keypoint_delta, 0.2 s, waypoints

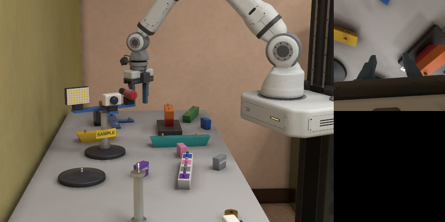R -104 407 1922, 0 100 0, 68 0 73, 54. Base. Camera 533, 0 22 97, 100 0 0

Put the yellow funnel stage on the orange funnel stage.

R468512480519500487481500513 B500500500
